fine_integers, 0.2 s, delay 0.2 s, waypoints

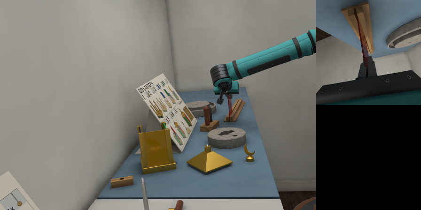R 563 -26 117, 19 -79 -59, 97 24 0, 2. Camera -48 1392 445, 58 -78 -21, -81 -57 -13
56253,-2563,11653,14168,18088,-7247,198

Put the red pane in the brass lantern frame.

56253,-2562,18653,14123,18088,-7318,0
